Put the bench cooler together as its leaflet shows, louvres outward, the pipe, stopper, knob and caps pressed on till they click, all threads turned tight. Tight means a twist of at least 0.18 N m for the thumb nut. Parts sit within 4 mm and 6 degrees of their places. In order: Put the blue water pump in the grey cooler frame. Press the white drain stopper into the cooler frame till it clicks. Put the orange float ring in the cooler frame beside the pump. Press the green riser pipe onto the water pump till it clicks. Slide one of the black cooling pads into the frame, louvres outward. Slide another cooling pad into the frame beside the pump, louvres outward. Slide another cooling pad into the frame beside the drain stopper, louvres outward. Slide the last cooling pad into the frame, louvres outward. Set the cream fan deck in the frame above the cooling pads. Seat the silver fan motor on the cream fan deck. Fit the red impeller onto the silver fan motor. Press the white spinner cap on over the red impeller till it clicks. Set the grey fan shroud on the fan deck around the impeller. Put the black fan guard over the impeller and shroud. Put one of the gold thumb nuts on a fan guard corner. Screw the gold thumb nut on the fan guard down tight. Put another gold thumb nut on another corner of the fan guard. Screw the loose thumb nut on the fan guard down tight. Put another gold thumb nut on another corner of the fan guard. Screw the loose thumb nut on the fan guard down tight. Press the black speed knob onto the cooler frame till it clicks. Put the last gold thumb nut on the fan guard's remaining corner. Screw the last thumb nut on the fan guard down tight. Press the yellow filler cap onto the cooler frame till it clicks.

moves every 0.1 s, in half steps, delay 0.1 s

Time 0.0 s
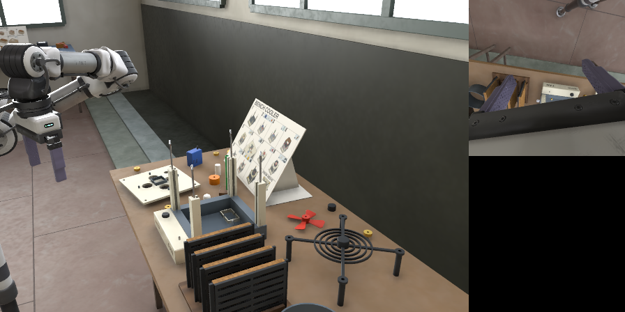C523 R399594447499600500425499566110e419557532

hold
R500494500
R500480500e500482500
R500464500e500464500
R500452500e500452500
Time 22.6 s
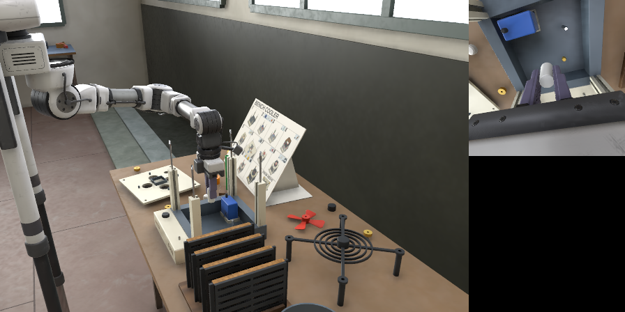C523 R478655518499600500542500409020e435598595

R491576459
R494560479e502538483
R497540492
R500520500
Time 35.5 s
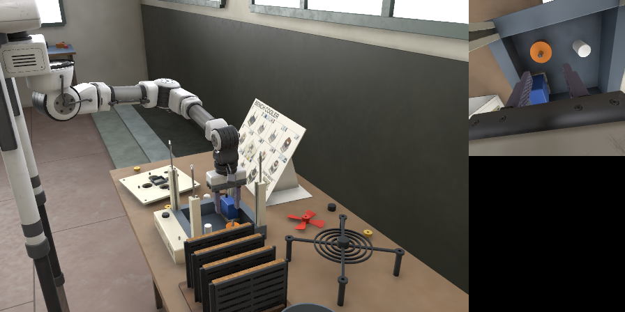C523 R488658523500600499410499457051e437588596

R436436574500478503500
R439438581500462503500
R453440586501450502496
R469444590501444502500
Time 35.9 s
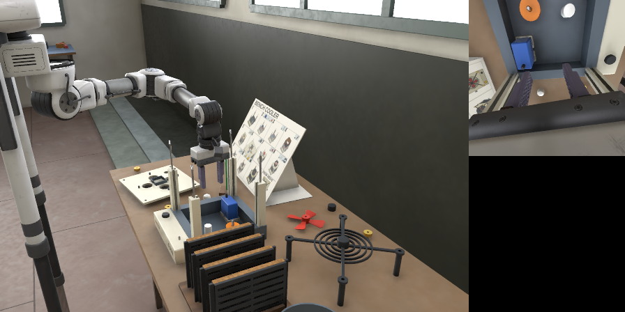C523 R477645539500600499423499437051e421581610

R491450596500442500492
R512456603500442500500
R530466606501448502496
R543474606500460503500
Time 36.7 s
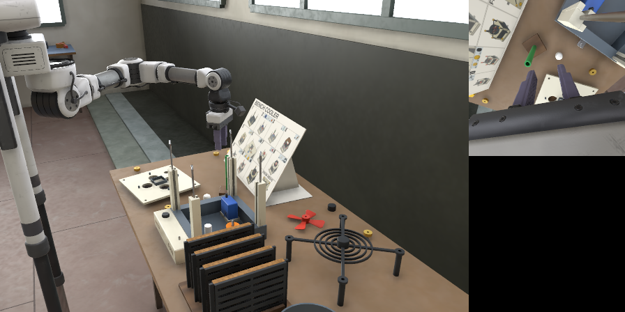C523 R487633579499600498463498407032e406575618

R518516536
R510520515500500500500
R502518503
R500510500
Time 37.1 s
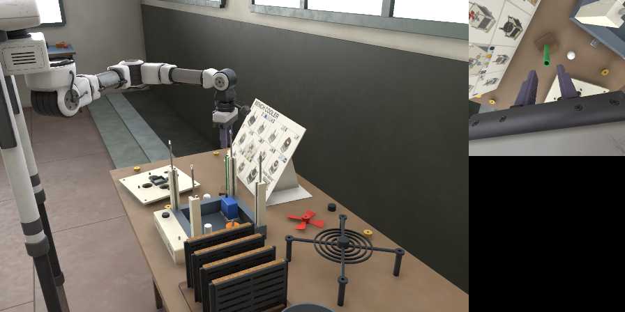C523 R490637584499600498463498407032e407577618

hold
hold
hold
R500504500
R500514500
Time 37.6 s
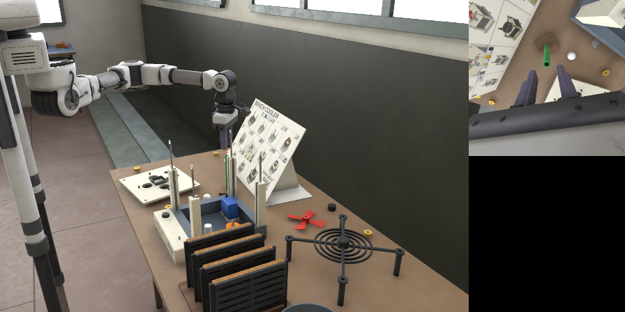C523 R490637584499600499463499407032e407577618

R500536500
R500552500
R500554500
R500548500
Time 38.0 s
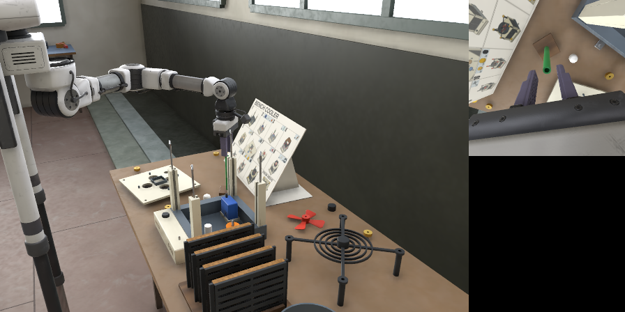C523 R490646584499600499463498407032e407581618

R502534499
R500524500502500499468
R500512500
R500504500500500500500
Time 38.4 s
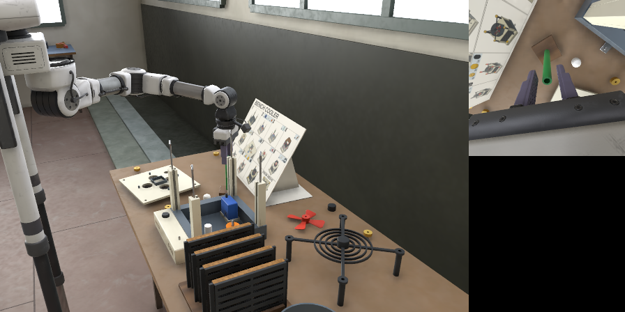C523 R490652584500600499463499407024e407584618

R500500500
hold
hold
R500498500
R500490500
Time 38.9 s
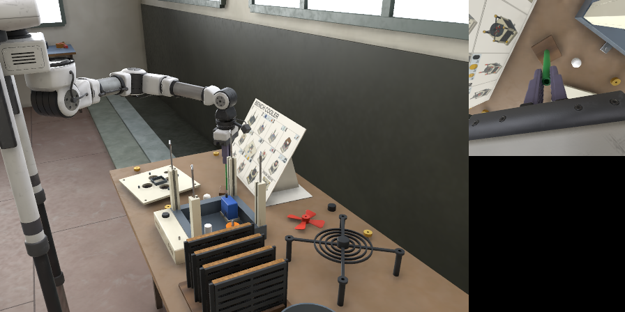C523 R490652584499600499463499407012e407584618

R500478500
R500464500
R499458498
R493460495500496500500
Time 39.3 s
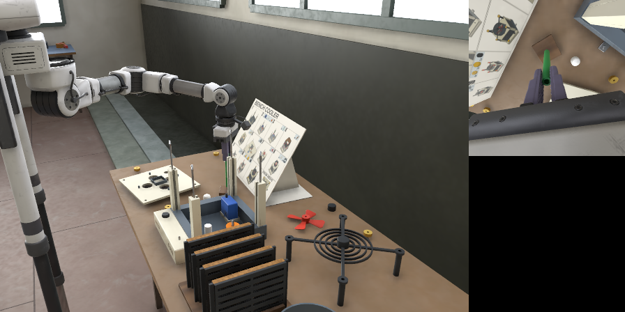C523 R490646584500600499463499407012e407581618

R486466488500490500500
R473470473500480500500
R461470460500470500500
R457464442500456500500
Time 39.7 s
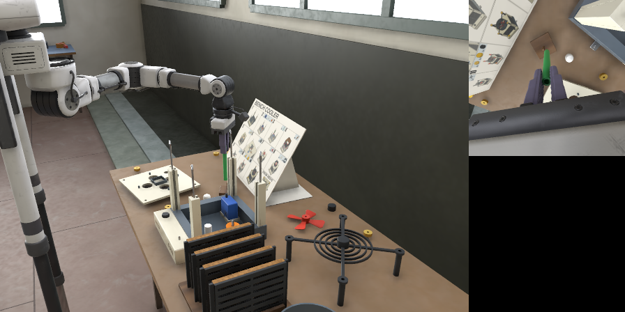C523 R486639580500600499473499404012e404577619

R460458430498444501500
R475460423498438501500e519484492
R491462423498438501500e536486484
R512468419500438500500
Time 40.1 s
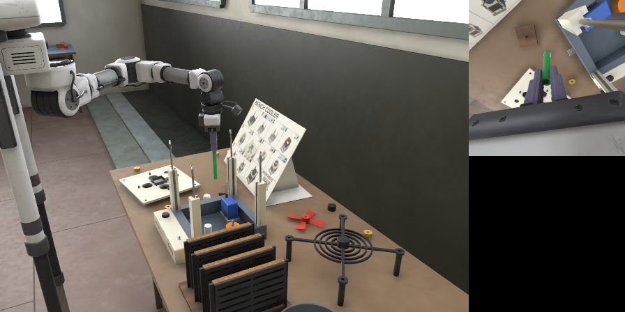C523 R479631566500600499512499401012e407573618

R530476415500438500500
R542486418500444500500
R544492427500456500500
R535502444500472500500
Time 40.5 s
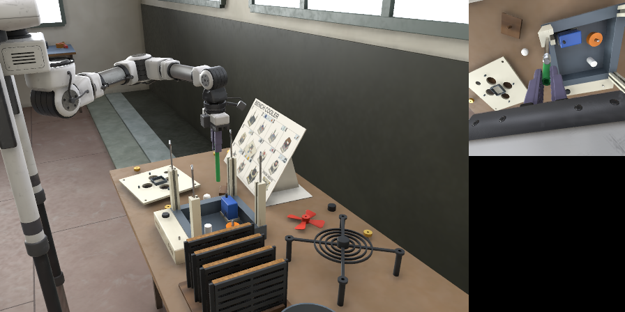C523 R485627549499600500550500414012e421570610

R525512460500486500500
R512518480
R505520493
R500514500
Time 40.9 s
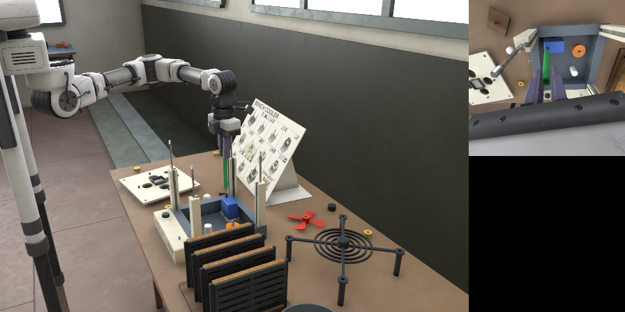C523 R490629542499600500558500419012e427571606

R500506500
hold
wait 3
R500504500
hold
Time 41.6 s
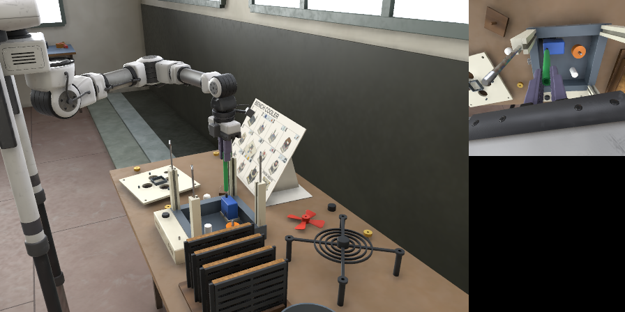C523 R490631542499600500558500419012e426572606

hold
hold
R498504501498500501500
R498508501
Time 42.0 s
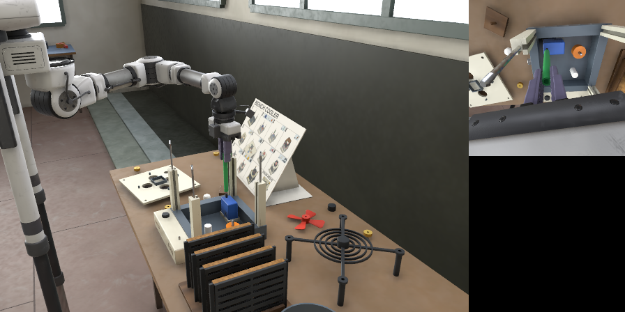C523 R490631542499600499558500419012e426572606

R500514500498500501500
R500518500
R500522500
R500528500
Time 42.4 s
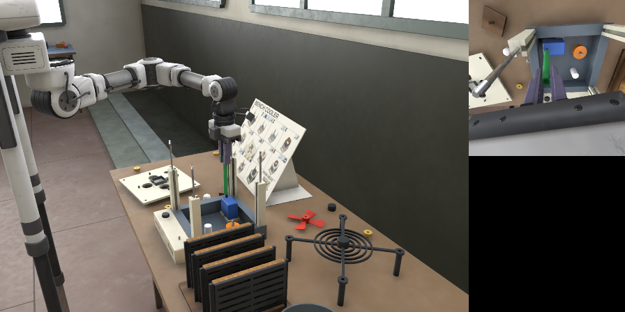C523 R490633542499600499558500419012e426573606

R501540502
R501548502
R501550502
R500544500
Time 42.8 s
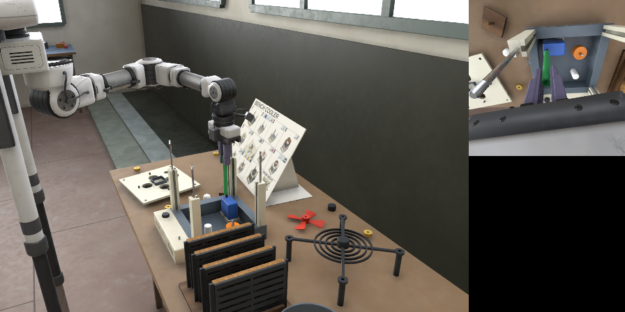C523 R490635542499600499558500419013e427574606

R500522500
R500506500
R501504502
hold
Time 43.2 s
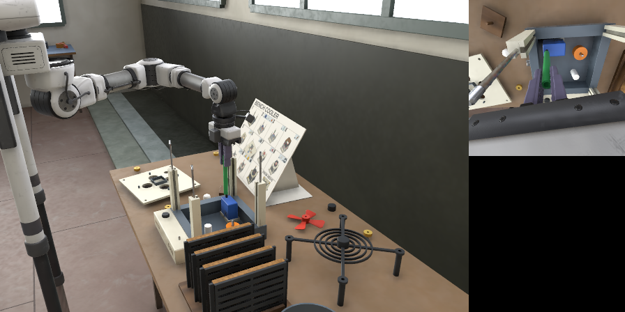C523 R490635543498600499558500419012e426574606

hold
R500492500
R500482500
R500472500
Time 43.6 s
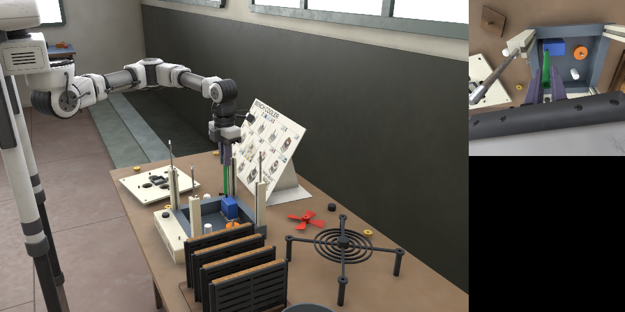C523 R490633543498600499558500419012e426573606

R499472498
R500482500
hold
hold
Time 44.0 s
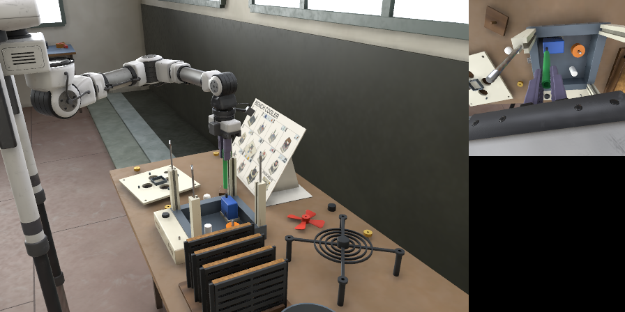C523 R490630543498600499558500419012e426571606

hold
R500502500502500499500
R501506502502500496500
R501514502502500496500e498510501
R500522500e500518503
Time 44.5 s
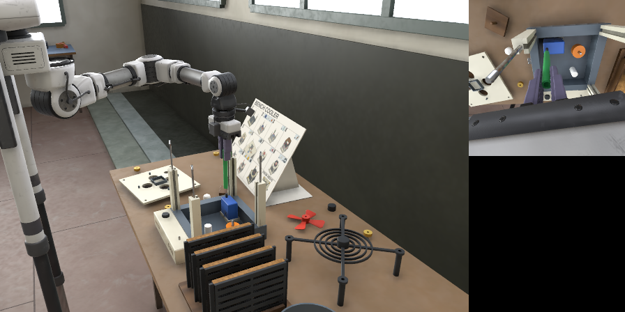C523 R490630543500600500558500419012e426571607

R499522498
R500516500
R500514500
R500512500
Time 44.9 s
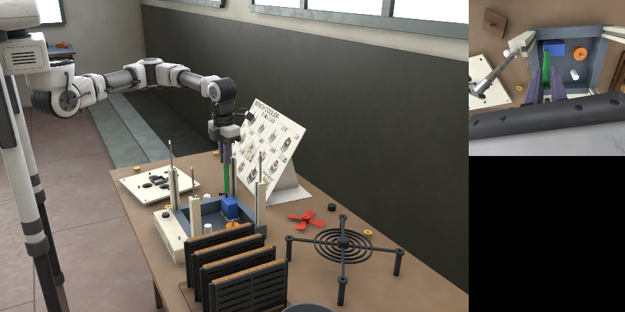C523 R490634543500600500558500419012e426574607

R500508500
hold
hold
R500510500
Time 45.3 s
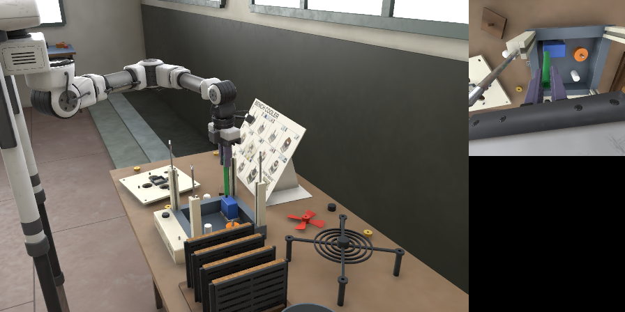C523 R490636543500600500558500419012e426574607

R500522500
R500528500
R500524500
R500520500
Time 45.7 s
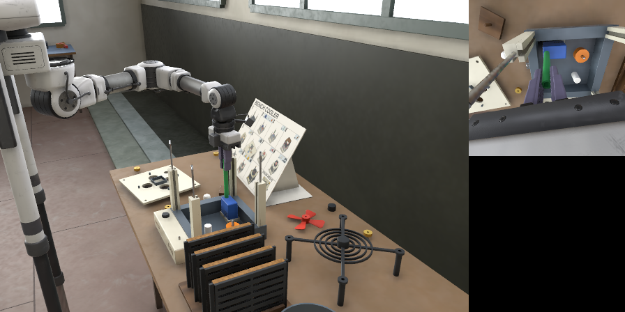C523 R490638543500600499558499419012e426576607

R500518500
R500502500
R500488500
R500484500
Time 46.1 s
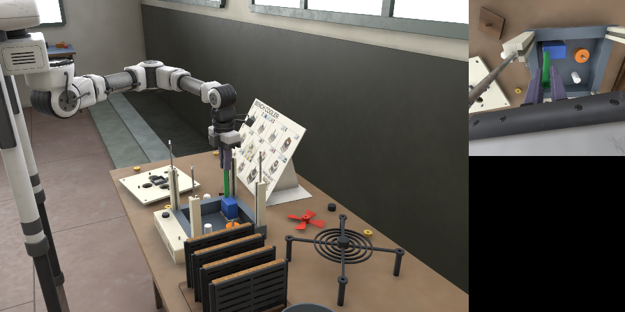C523 R490638543500600500558500419012e426576607

hold
hold
R501498502
hold
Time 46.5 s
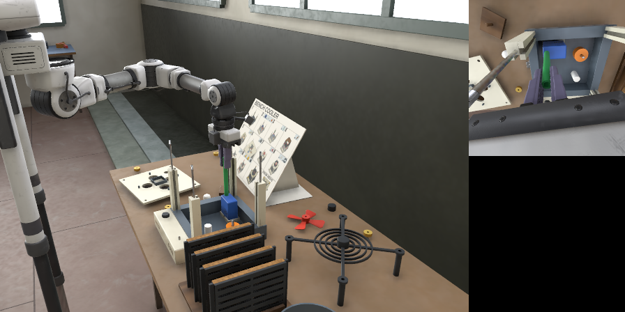C523 R490637543500600500558500419012e426575607

hold
hold
R500506500
R500512500500500500511
R500510500
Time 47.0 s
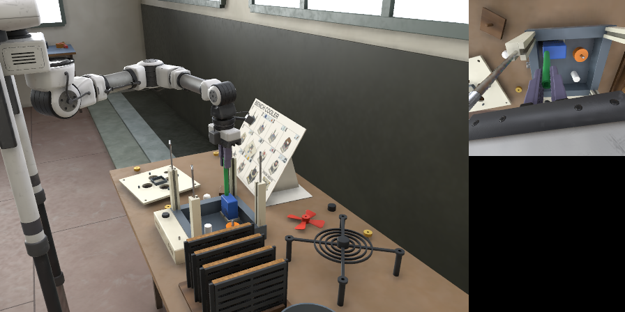C523 R490637543500600500558499419012e426575607

hold
hold
hold
hold
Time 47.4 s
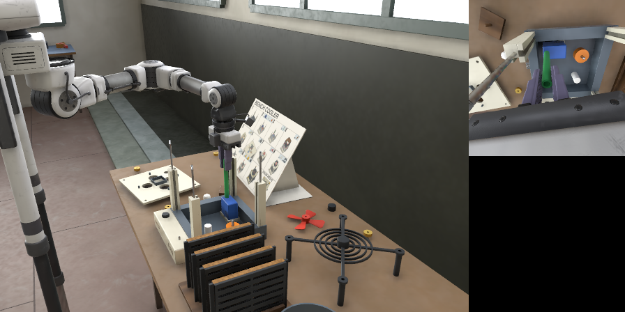C523 R490638543500600499558499419023e426575607

R500498500
R500488500
R499474498
R499460498
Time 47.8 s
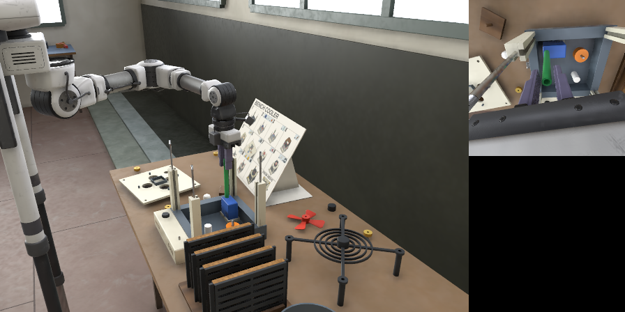C523 R490636543500600500558499419023e426574607

R499454493
R501462476
R504476453
R506488424
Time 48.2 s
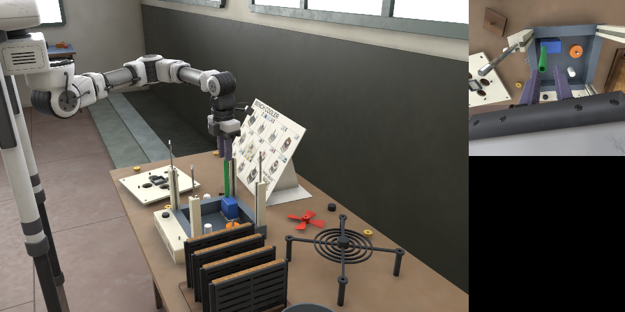C523 R490628538500600500558499419023e429570604

R509490401
R511494387
R511498385e566502425
R510504383500504500500e564506419
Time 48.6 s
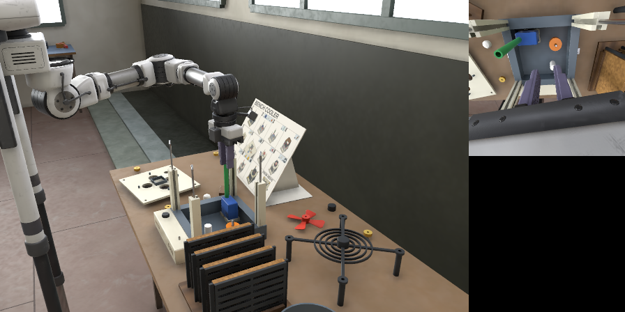C523 R492627517500600500558500419023e442569591

R510508383500508500504e560506415
R507510383500512500500e555506411
R504510382500514500506
R501510382498516501500
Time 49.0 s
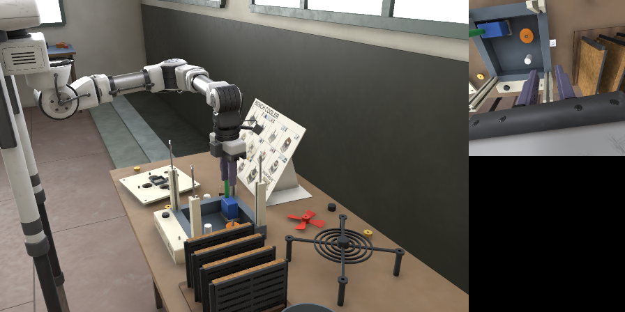C523 R494629493499600501552501415029e453570573

R500508383498516501500
R497508383497514500500
R495508384499510498505
R493510388
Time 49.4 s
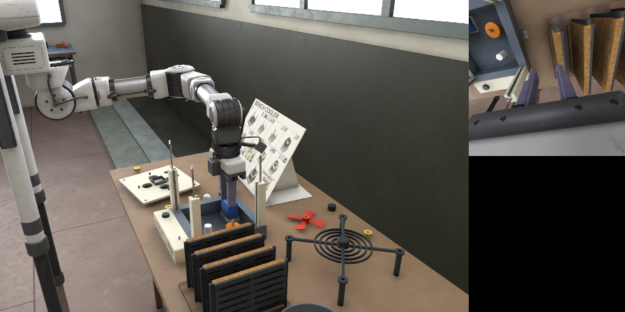C523 R493630469499600500543501410034e460571552

R494514395
R494518418
R497518444
R499520473
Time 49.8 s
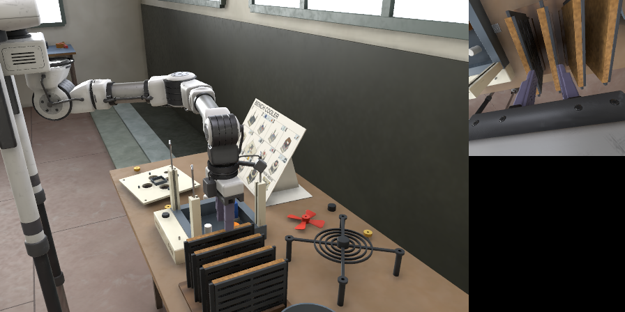C523 R492634451499600501543501410034e462573536

R501520489
R500514497
R500506500
hold
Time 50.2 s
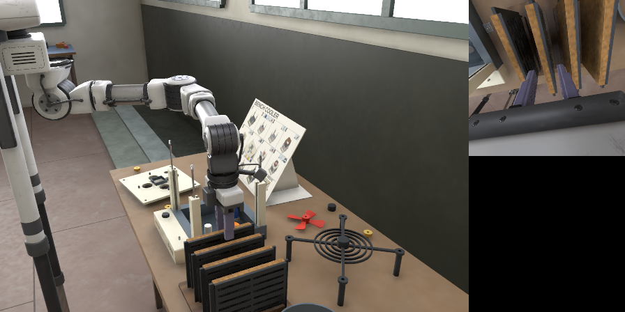C523 R492637450499600500543501410034e462574534

hold
R501514502
R501530502
R501550502
R500560500
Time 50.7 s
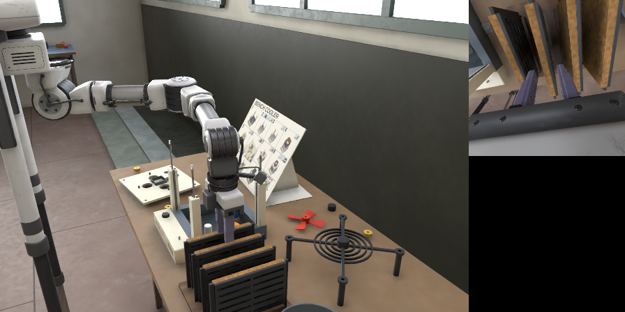C523 R492641450499600500543501410034e462577534

R498556501
R500540500
R500518500
R500506500
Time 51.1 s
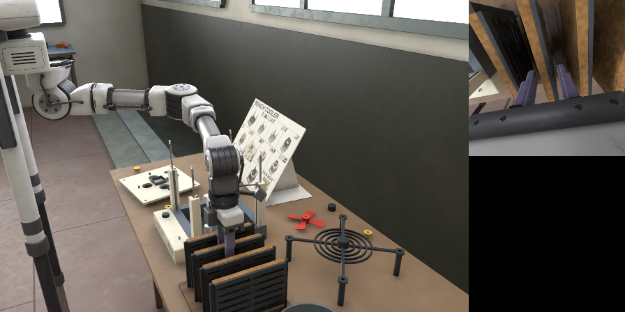C523 R492651450499600500543501410034e462581534

hold
R500500500500500500474
R500500500
hold
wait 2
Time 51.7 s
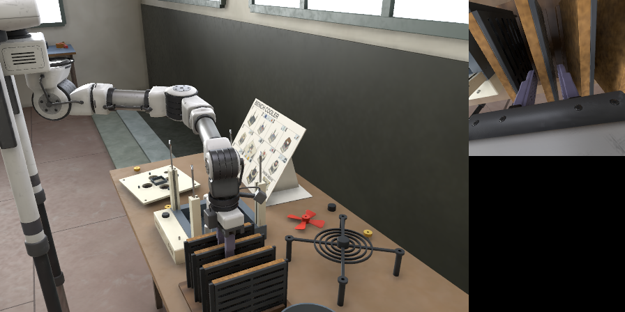C523 R492651450499600500543501410023e462581534

hold
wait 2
R500498500
R500488500
R500476500
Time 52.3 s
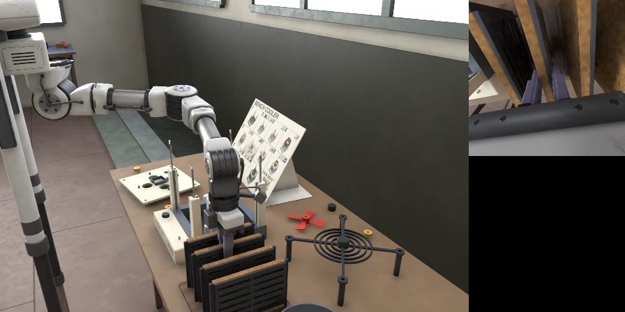C523 R492651450499600500543501410017e462581534

R500462500
R500454500
R501442502
R501432502
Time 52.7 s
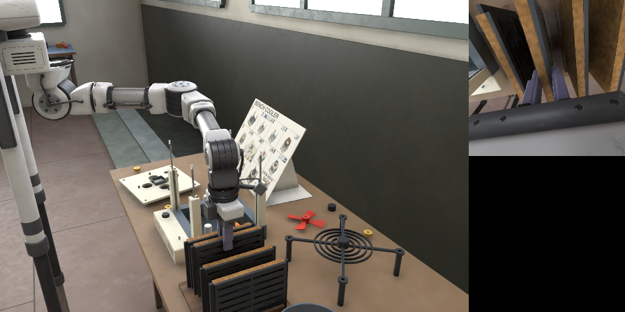C523 R492643450499600500543501410017e462576535

R502414506
R505398509e498458507
R510396520
R516406533
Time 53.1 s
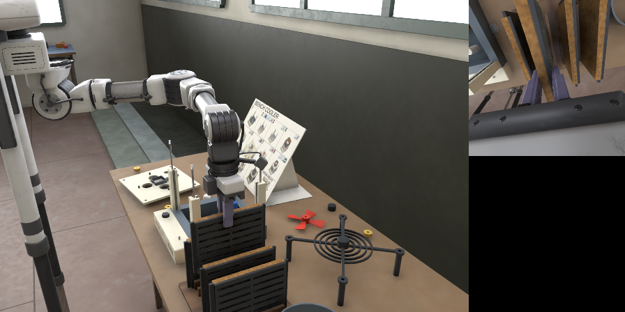C523 R493625452499600500543500410017e461568536

R522420554
R524432573
R522446590
R515458600
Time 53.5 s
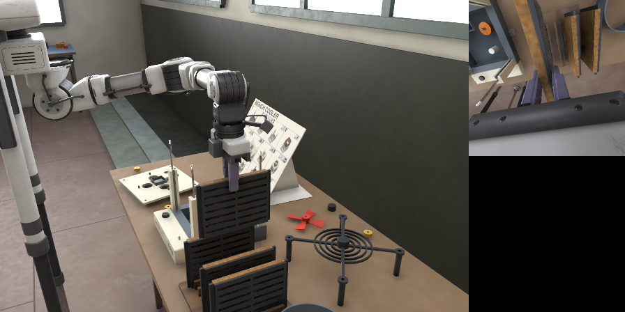C523 R497609464499600500543500410017e459560547

R503466607
R489470608
R474476602
R466482593
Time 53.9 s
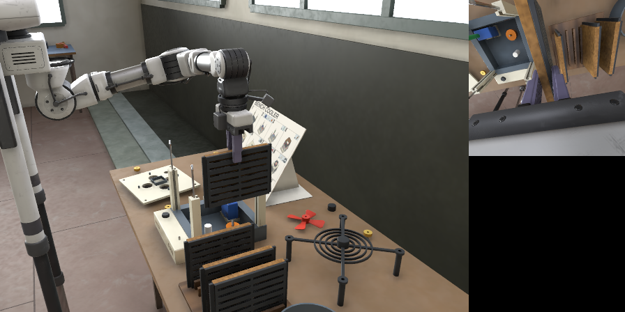C523 R497602486499600500543500410017e454557566

R469492573e472506568
R477504551e480512546
R489516524e490512526
R496520508
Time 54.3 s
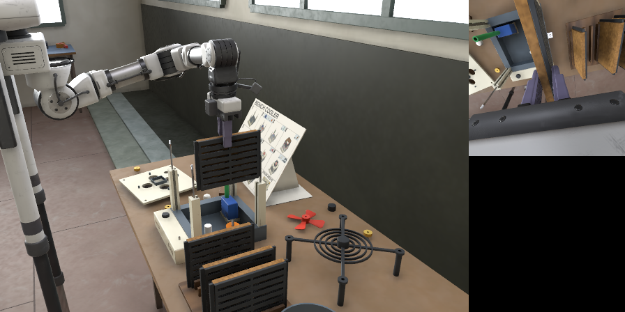C523 R491601499499600500543500410017e449559577

R498514501
hold
hold
hold
